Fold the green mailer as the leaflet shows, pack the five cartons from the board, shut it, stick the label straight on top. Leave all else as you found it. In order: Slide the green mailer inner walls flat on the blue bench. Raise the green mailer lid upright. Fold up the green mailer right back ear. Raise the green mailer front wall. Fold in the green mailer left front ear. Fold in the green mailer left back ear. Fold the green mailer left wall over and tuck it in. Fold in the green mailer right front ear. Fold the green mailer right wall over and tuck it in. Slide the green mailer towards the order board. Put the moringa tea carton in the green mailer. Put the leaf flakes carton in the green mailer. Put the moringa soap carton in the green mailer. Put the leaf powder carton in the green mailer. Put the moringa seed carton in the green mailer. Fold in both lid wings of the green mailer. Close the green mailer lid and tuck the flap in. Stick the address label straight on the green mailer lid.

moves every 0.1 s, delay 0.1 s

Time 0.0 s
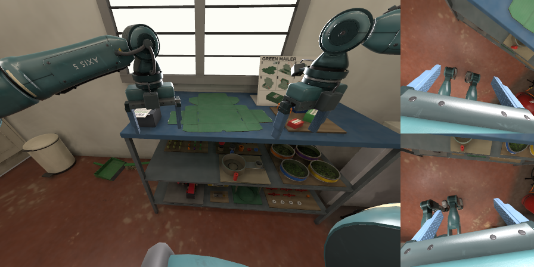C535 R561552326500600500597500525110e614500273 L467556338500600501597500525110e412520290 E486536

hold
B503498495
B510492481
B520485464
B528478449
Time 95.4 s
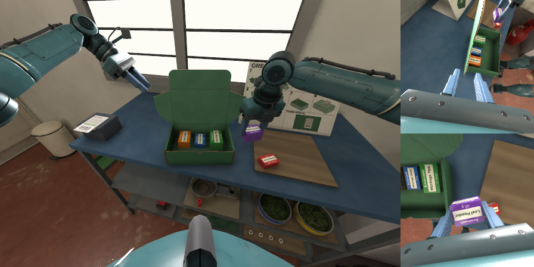C539 R538574343498599514599500516058e603531297 L451547373564577500499500400032e403524302 E500540

R437505497500510500500
R445507497501509501500
R467505498501505501500
hold
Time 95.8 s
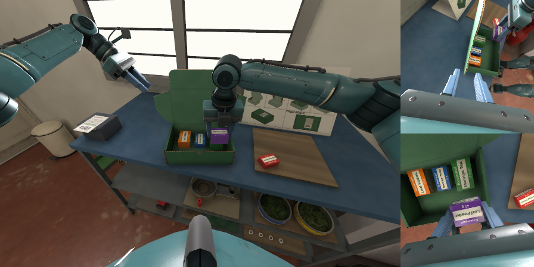C539 R511576341500599514600500500058e581530308 L451547373564576500499500400032e403524302 E500540

hold
hold
R500521500
R500541500
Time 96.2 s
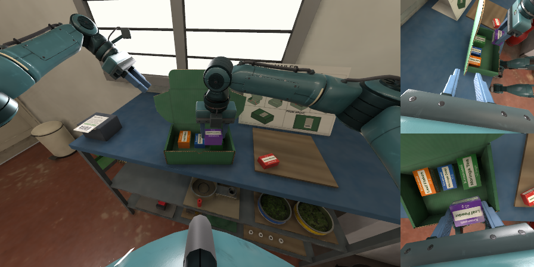C539 R508577341500599514600501499058e579530309 L451547373564576500499500400032e403524302 E500540

R501545500e501520501
R501538501e500516501
R500526505e497512501
R500517508
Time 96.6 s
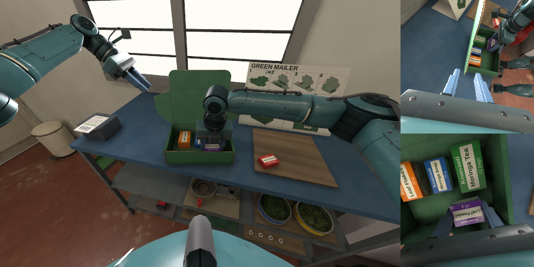C539 R508595341500599514600500498058e580538309 L451547373564576500499500400032e403525302 E500540

R500508506
R500502502
hold
hold
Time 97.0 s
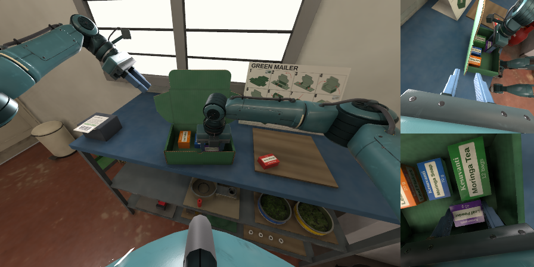C539 R508599344500599514600501498058e579541310 L451547373564576500499500400032e403525302 E500540

R500500500500501500514
R500500500500501500512
hold
hold
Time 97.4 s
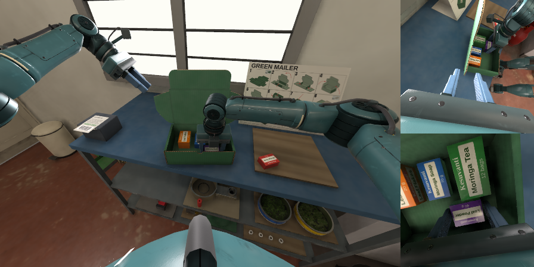C539 R508599344500599514600501498070e579541310 L451547373564576500499500400032e403525302 E500540

R500498500
R500494500
R500480499
R501460497
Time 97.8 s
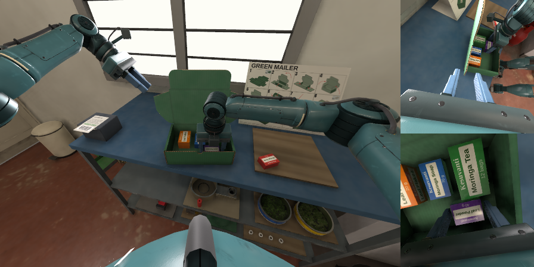C539 R508597344500599514600501498070e579540309 L451547373564576500499500400032e403525302 E500540

R512453496501499500500
R531461498502499500500e527478488
R546476502503499500500
R553490505504498500500
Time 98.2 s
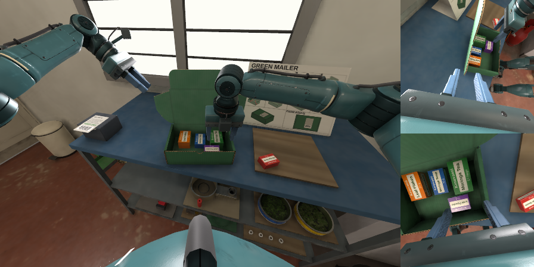C539 R518579343499599517600501499070e585531307 L451547373564576500499500400032e403524302 E500540

R556498504505497500500
R556500500504496500500
R555501492504493500500
R550503480503489500500
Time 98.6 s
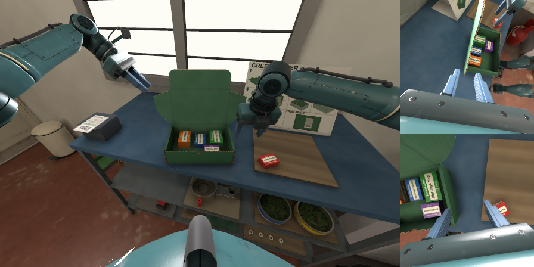C539 R542578344498597524600501505070e605532294 L451547373564576500499500400032e403524302 E500540

R545504469501485499500e540503451
R540505461500483499500
R528504468499486500500
R513502485
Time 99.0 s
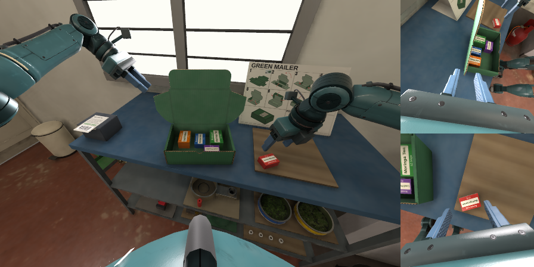C539 R561580330493596526596500527070e623535273 L451547373564576500499500400032e403524302 E500540

R502501497
hold
R500500500500500500500
hold
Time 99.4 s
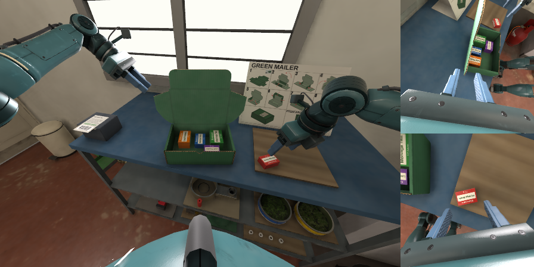C539 R563580328492597525595500530070e626536268 L451547373564576500499500400032e403524302 E500540

hold
R497524506500501500510
R494545511
R495541510
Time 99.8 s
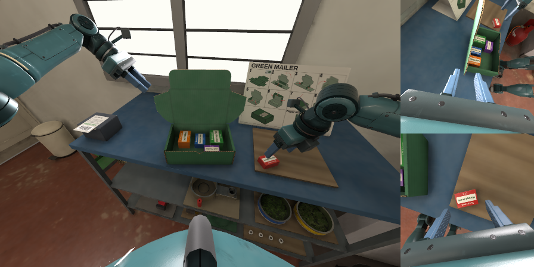C539 R562587329492597525596501529080e625537269 L451547373564576500499500400032e403524302 E500540

R497526507
R498520505
R499518504
R499511503
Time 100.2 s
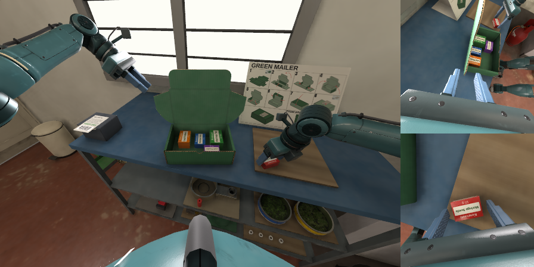C539 R560599333492597525596501529080e624541272 L451547373564576500499500400032e403524302 E500540

R500503501
hold
hold
R500500500500500500467
hold
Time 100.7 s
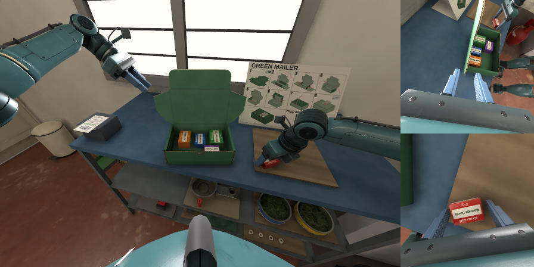C539 R560601333492596525596501529080e623542272 L451547373564576500499500400032e403524302 E500540

hold
hold
hold
hold
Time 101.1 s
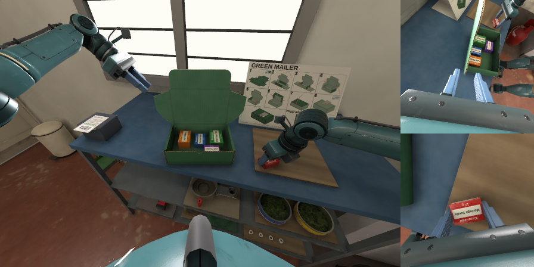C539 R560601333492596525596501529059e623542272 L451547373564576500499500400032e403524302 E500540

R500495500
R500472501
R498448502500501500500e498481503 Le500500501
R490442510500506500500e490476516
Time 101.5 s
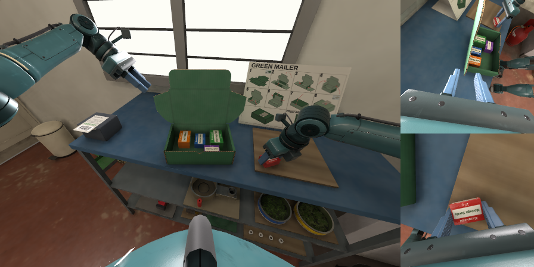C539 R560596333492596525596501529058e623541272 L451547373564576500499500400032e403524302 E500540

R479453519500512499500e480480531
R463474527500516499500
R450495529500517500500
R441504520500513500500
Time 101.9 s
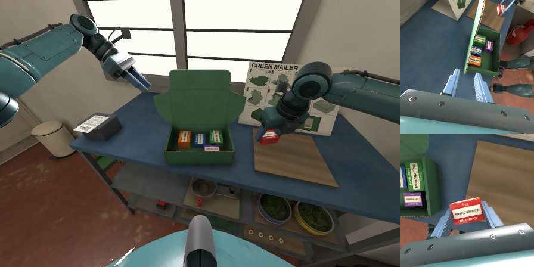C539 R551576340496597526599500514058e615532285 L451547373564577500499500400032e403525302 E500540

R436504508501507500500e452496539
R434502501e450494533
R434501499501501500500e449495528
R435501499e445496524
